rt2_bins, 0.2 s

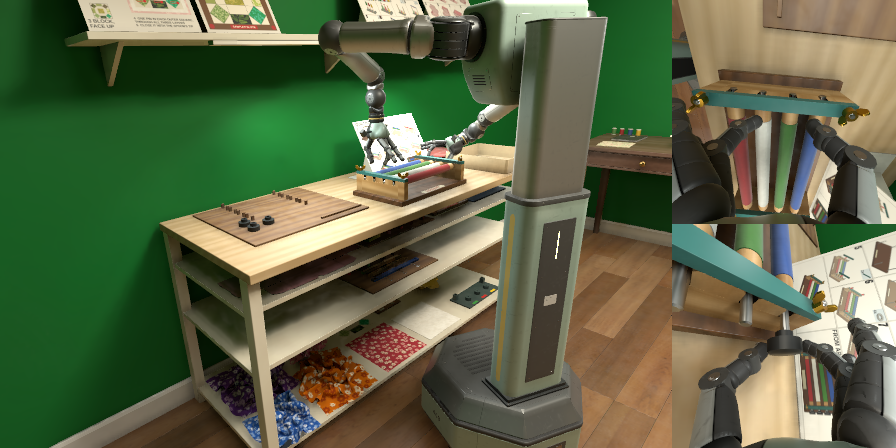R 687 -99 81, 19 84 -51, 64 29 71, 35, tips 0 -26 144, 23 78 145, 0 27 146, -23 78 145. L 460 278 156, -4 -2 -100, 91 41 -4, 50, tips 0 35 145, 23 -102 129, 0 -33 147, -23 -101 131. Base. Camera -1069 953 503, 90 -29 -34, -32 -95 -5

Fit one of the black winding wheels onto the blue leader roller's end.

0 127 132 128 128 128 128 214 128 128 128 128 128 128 128 128 128 128 128 128 128 128 128 128 128 128 153 128 128 128 128 128 128 128 128 128 128 128 128 128 128 128
